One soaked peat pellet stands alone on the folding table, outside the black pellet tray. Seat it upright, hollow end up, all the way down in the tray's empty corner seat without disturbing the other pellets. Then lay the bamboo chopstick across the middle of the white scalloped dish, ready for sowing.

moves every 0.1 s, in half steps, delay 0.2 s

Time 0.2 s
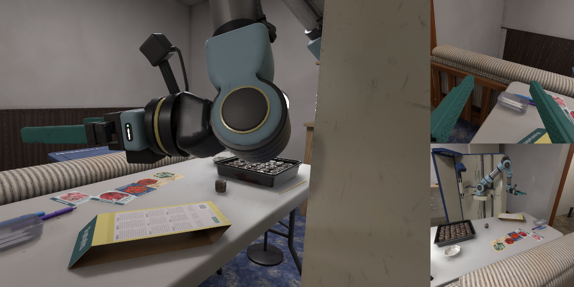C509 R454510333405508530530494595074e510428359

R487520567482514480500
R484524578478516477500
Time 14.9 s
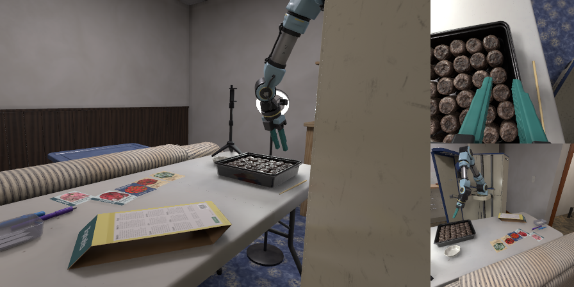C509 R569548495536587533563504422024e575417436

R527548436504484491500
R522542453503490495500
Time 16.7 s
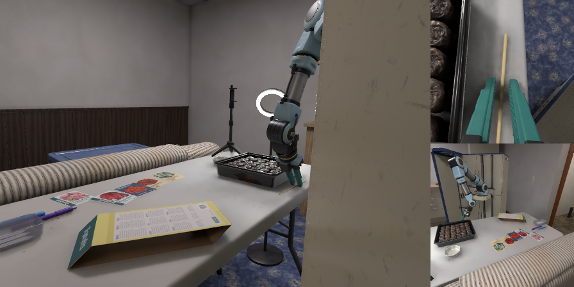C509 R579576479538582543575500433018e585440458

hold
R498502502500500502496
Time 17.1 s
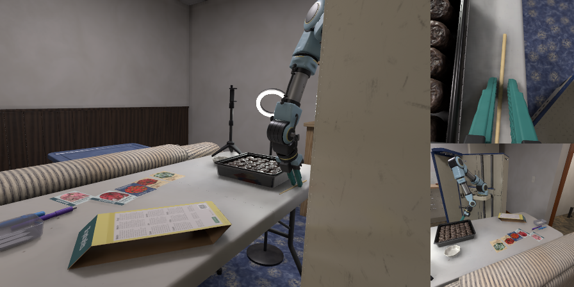C509 R580576478539582543574500433012e585440458

hold
R498502502500500502497
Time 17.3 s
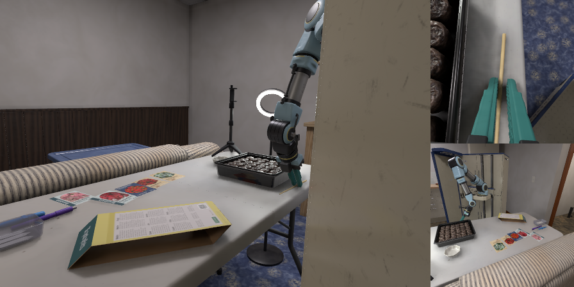C509 R580576478539582543574500433009e585440458

hold
R500498502
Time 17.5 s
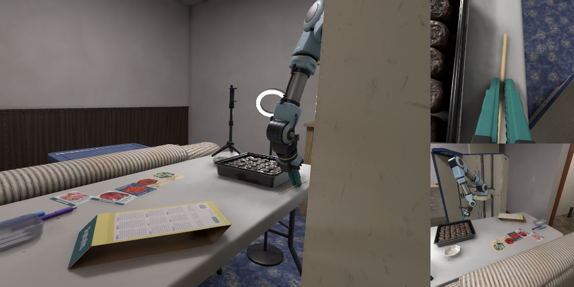C509 R580576479539582543574500433005e585440458

R497480504
R495454505
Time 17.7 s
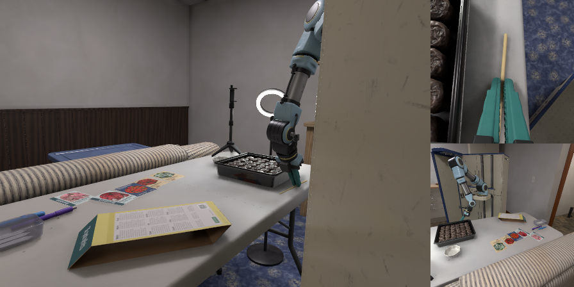C509 R580576479539582542574500433005e585440458

R490422508500500500506
R484406517
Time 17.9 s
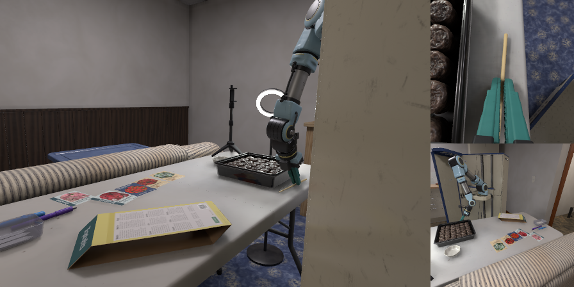C509 R579574479538582542574500433005e585438457

R468410537
R450428557500502500500
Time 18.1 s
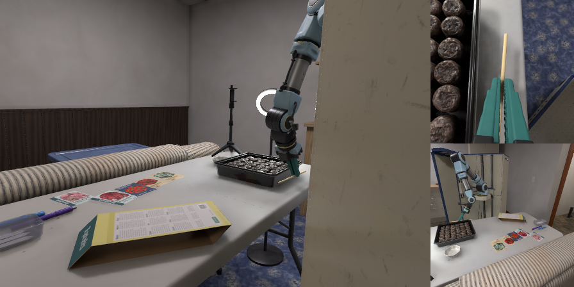C509 R578564481538582543574500433005e584430451

R437454571500504500500e481496494
R431476580500504500500e482522521
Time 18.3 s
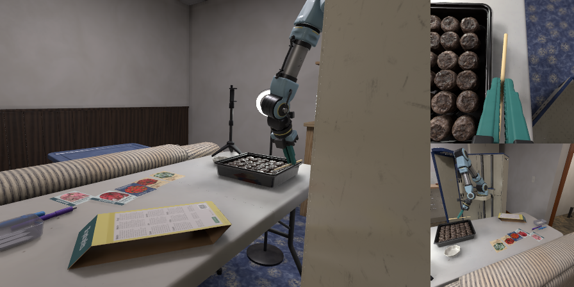C509 R574555485539582542574500433005e583422443

R428490584500504500500e475536536
R426492583502504500500e470540539
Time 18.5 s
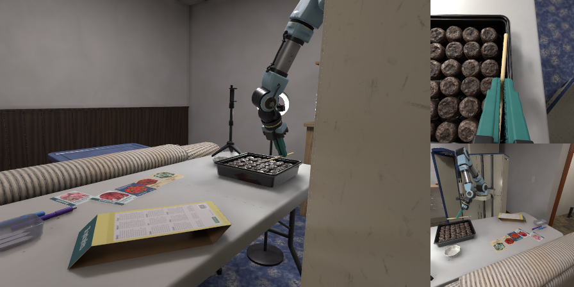C509 R567551494539582541573500432005e581421441

R426494583502504500500
R428498584
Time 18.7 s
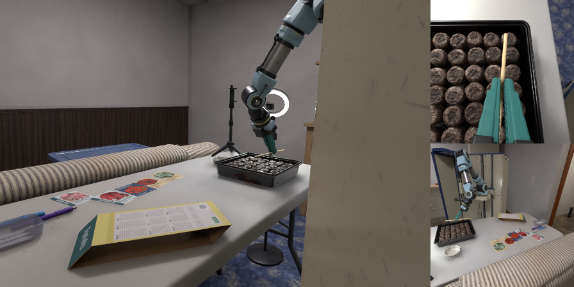C509 R559551503540582541572499430005e578425445

R428500584502502500500
R428502584502504500500
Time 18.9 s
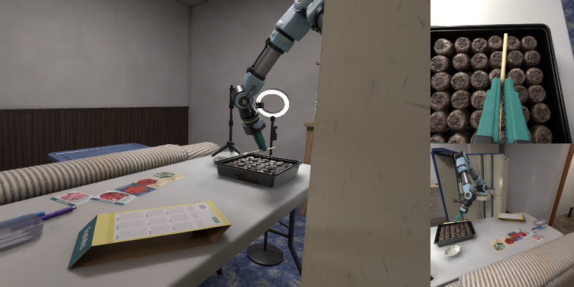C509 R551550512541582540571500429005e574430450

R426504583
R428506584502502500500
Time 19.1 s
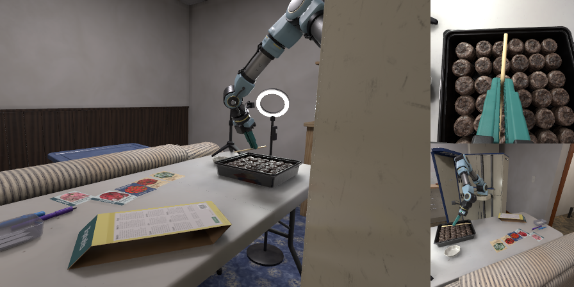C509 R543550521541582540570500428005e570436454

R428508584502502500500
R428510584502504500500
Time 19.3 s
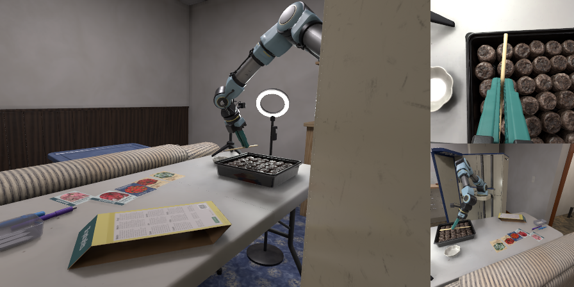C509 R535551530542582539569499427005e565443458

R431516580
R437522573
